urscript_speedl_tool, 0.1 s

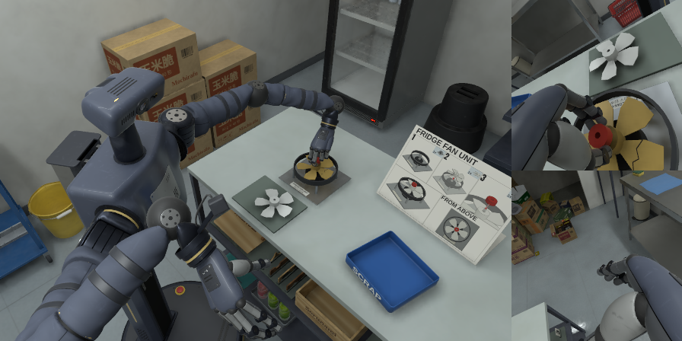R 0 642 353, 73 66 18, 10 16 -98, 96, tips 15 -12 123, 21 106 124, 4 106 125, -13 107 122, -28 104 102. L 198 1054 1153, 0 100 1, 50 -1 87, 25, tips 14 -26 124, 24 -65 126, 6 -66 125, -10 -40 64, -21 -39 58. Base. Camera 1961, -3 69 72, 100 4 0

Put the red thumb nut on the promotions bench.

speedl(in_tool([0.000, 0.000, 0.000, 0.00, 0.00, 0.00]), a=5) # right
rq_move(0) # right
set_thumb([0.000, 0.000, 0.000]) # right
set_index([0.000, 0.000, 0.000]) # right
set_middle([0.000, 0.000, 0.000]) # right
set_ring([0.000, 0.000, 0.000]) # right
set_little([0.000, 0.000, 0.000]) # right
speedl(in_tool([0.004, 0.001, 0.004, 0.00, 0.03, -1.90]), a=5) # left
rq_move(231) # left
set_thumb([-0.001, 0.019, 0.012]) # left
set_index([0.000, 0.000, 0.000]) # left
set_middle([0.000, 0.000, 0.000]) # left
set_ring([0.000, 0.000, -0.013]) # left
set_little([0.005, -0.005, -0.014]) # left
set_base([0.000, 0.000, 0.00])
